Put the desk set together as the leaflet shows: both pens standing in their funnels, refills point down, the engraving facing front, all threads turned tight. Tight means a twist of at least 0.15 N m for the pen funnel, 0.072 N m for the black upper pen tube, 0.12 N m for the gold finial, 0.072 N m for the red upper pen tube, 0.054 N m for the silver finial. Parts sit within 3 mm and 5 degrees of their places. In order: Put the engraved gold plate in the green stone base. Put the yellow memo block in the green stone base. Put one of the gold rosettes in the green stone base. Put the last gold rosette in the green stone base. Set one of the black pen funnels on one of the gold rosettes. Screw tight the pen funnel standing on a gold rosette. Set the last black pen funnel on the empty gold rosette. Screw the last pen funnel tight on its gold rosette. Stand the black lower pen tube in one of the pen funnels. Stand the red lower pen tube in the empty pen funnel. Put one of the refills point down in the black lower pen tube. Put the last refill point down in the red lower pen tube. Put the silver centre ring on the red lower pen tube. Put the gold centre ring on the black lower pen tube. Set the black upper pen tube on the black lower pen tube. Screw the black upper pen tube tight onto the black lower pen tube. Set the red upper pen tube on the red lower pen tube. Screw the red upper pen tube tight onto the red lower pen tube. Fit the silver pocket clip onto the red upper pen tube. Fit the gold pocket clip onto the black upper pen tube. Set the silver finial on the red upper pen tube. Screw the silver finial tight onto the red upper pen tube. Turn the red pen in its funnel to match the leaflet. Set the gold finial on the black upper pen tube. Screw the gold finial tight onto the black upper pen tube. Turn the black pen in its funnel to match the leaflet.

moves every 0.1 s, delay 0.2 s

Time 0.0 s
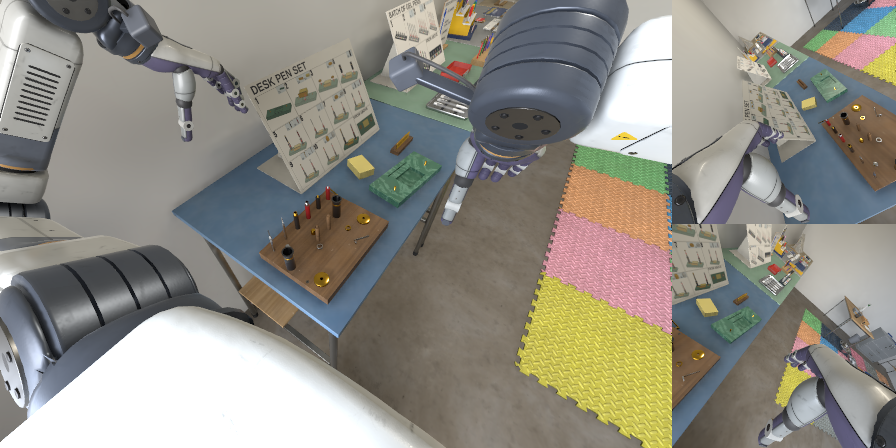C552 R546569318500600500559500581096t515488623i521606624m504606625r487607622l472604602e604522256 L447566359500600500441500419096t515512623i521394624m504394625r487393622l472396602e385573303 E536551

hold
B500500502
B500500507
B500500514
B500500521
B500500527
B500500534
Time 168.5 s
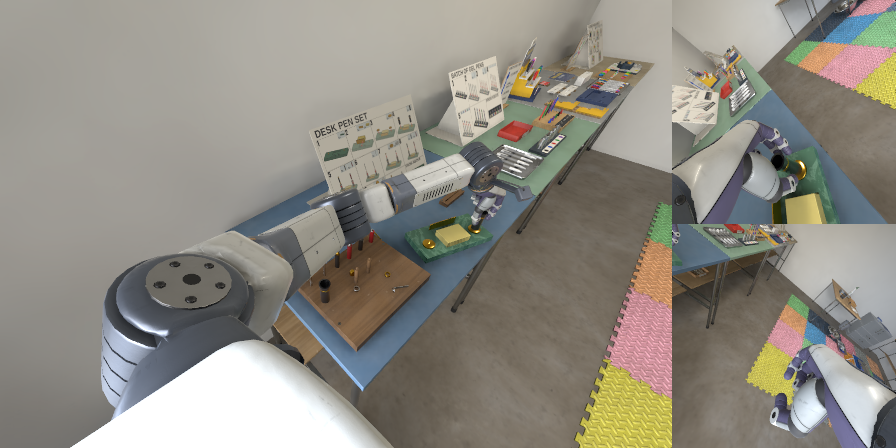C544 R630587235499600500577500564011t518528607i518566608m506543574r490540566l479539559e607540136 L599627387500600500430500428028t515475624i524432625m506431625r490460565l478460557e505590343 E551543

L502500500500451501500t500496500m500505500
L501500499500458502500t500496500i500499500m500498499
L500500498499463502500t500499500i500499500m500498499
L500500498499477501500t501494498i499503499m500506498r500500499l500500499
L500500498500493501500t502488496i499509498m500511497r500500497l500500497
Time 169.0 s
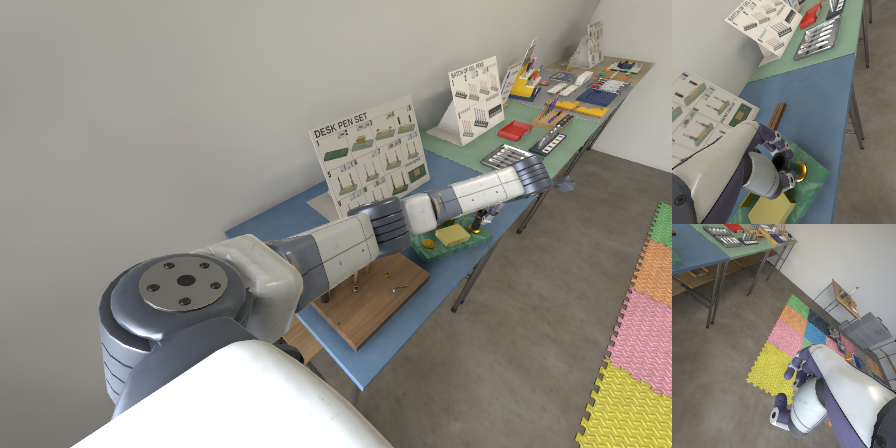C544 R630587235499600500577500564011t518528607i518566608m506543574r490540566l479539559e607540136 L600627388501600500510500400018t515469625i524438625m506435626r490460566l479461560e526582331 E551543

L499501499500514501500t502482493i498512496m499514495l501500497
L499500499500531500500i498510497r500500497
L498500498500540500500r500500497l501499497
L498500498500547500500m500511496
L498500499499552500500t499484495r500500497
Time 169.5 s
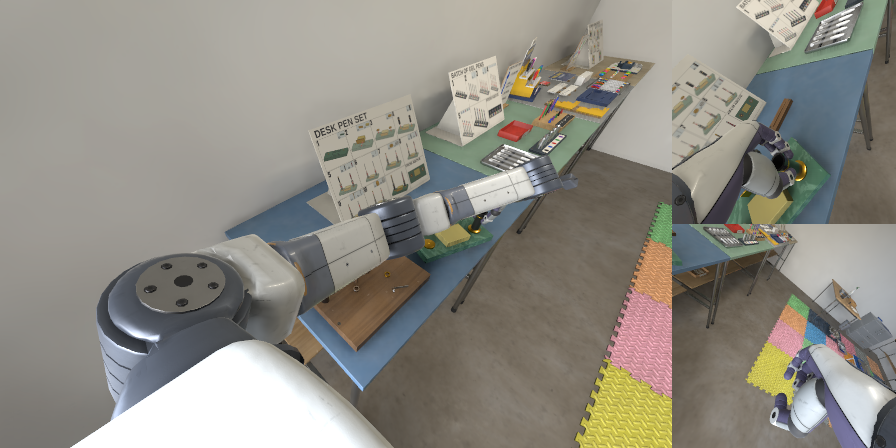C544 R630587235499600500577500564011t518528607i518566608m506543574r490540566l479539559e607540135 L600627388500600500494500400013t517466623i524439625m505437625r490460563l479461557e518588336 E551543

L498500499499553500500r500500497l500500498e466503519
L498500500500551500500
L498500500500548499500t498485495r500499497l500500498
L499500501499545499500e498487506
L499500501499542499500
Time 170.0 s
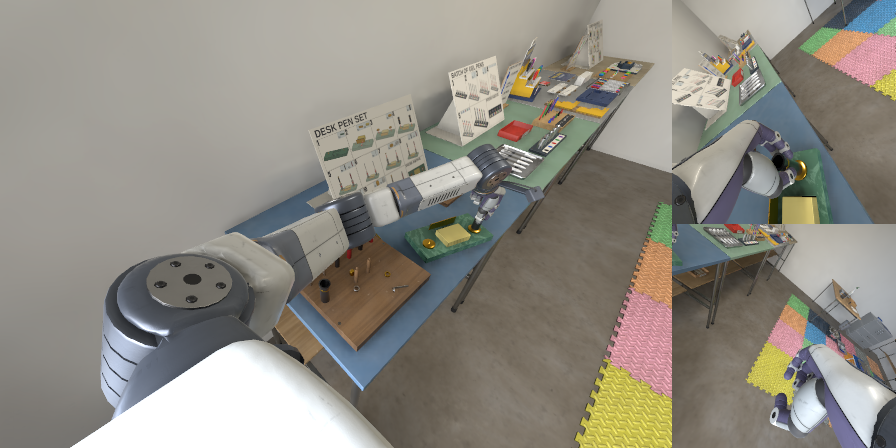C544 R630587235499600500577500564011t518528607i518566608m506543574r490540566l479539559e607540136 L599627387499600501417500444013t517466624i523439625m505437626r490460559l479460553e503589344 E551543

L499500501500540499500t498484494r500499499l500499499
L499500501500535499500t499489496i499506498m500508497
L500500501499521500500t500497499i500502499m500502499l501500500
Lt500501500i500499500m500499500r500501500l500501501
L500500500500500500500t500503500i500496500m500496500
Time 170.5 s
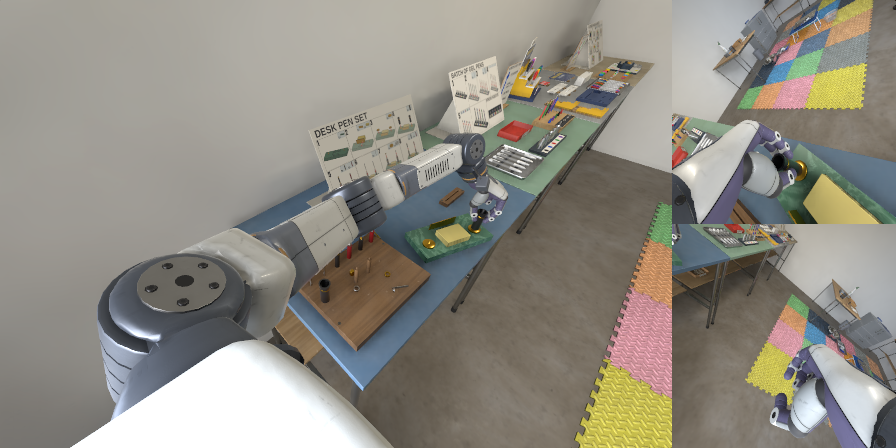C544 R630587235499600500577500564011t518528607i518566608m506543574r490540566l479539559e607540136 L599627388500600500401500511014t516467624i523440625m505437626r490458557l479459552e513579343 E551543

L500500500500495500500t499505500i500494500m500494500r500501501
L500501500500482500500t499506500i500493500m500494500r500501502l500500503e483520503
L501501499500469500500i500495500m501497499r499499505e479532499
L501500499500460500500i500498500r500500504e486537490
L501499499500454500500m501501500r500500503l500500502e497533485
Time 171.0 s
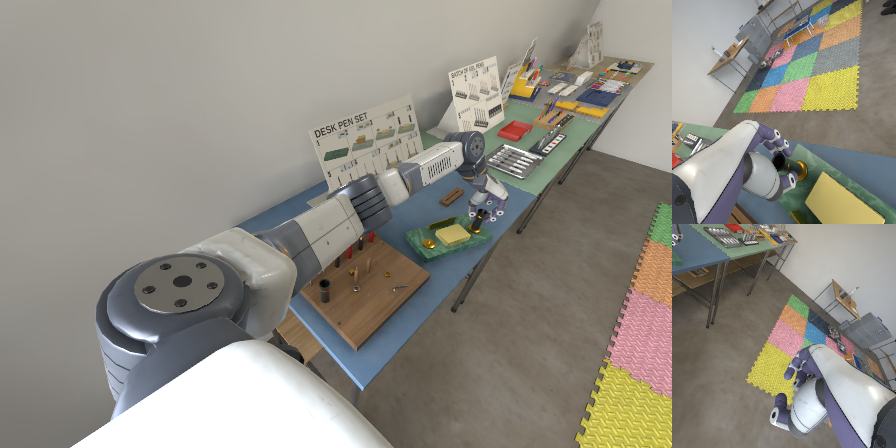C544 R630587235499600500577500564011t518528607i518566608m506543574r490540566l479539559e607540136 L599627388499600500400499495027t516473624i524433625m505431626r491460559l478460554e507587343 E551543

L501500499500449500500t499500500r500500502
L501500500500448500500r500500502l500500502
L502500499500447501500t499491500i500510500m500505500r500500504l501501503
L502500499500447501500m500505500
L502500499500450501500t500497500i500505500m500505500
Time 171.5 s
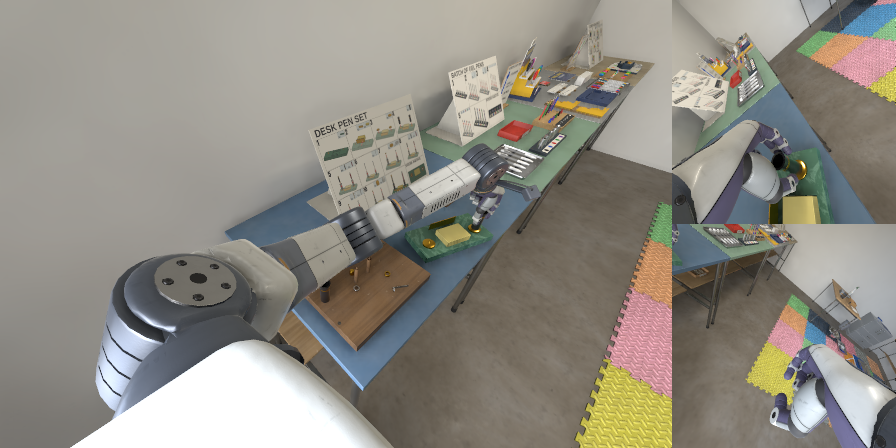C544 R630587235499600500577500564011t518528607i518566608m506543574r490540566l479539559e607540136 L599627388501600499433500426028t515475624i524432625m507431625r490459563l478460557e508596337 E551543

L501500499500456502500t500497501i500499500m500500499l500500501
L501500500500461502500t502495499i499504499m500504498r500500499
L500500499500472501500t502488496i498508498m499508497r500500497l500499498
Lt502482493i498512496m499511496l501500497
L499500499500508501500r500500497l501499497
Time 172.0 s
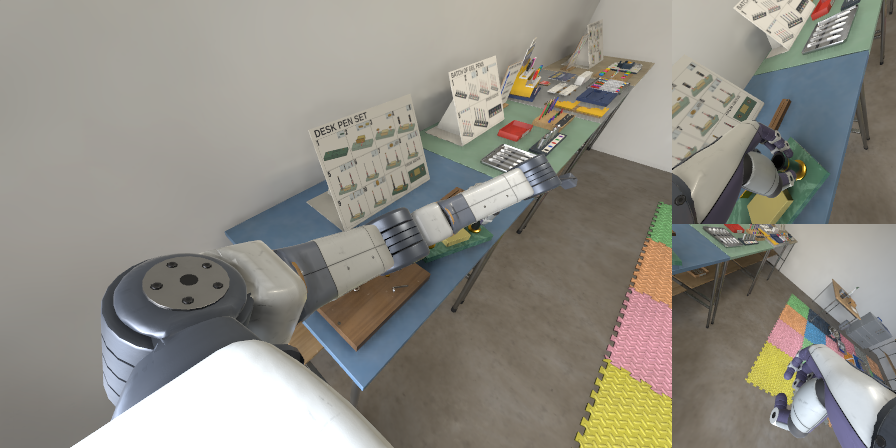C544 R630587235499600500577500564011t518528607i518566608m506543574r490540566l479539559e607540136 L600627388501600500519499402016t515467625i524438626m507435625r490460566l479461559e530584326 E551543

L498500499500527501500i498511496m500511496r500500497l501499497
L498499498500538501500
L498500498500545500500t500484494r500500497l500500498
L498500499499551500500r500500497l500500498e461517520
L498500499500554500500
